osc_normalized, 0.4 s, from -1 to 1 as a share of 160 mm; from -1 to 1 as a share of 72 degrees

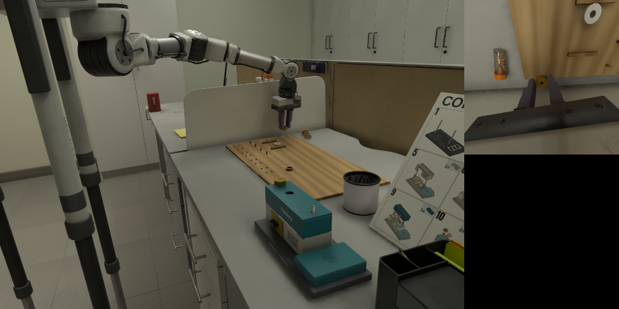R 848 247 59, -2 14 -99, -98 -18 -1, 24. Base. Camera 263 -887 382, 28 90 -32, 94 -32 -7

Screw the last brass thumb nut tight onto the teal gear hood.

[-0.187, -0.419, 0.438, -0.002, -0.001, 0.147, 0.64, 0.000, 0.000, 0.000]
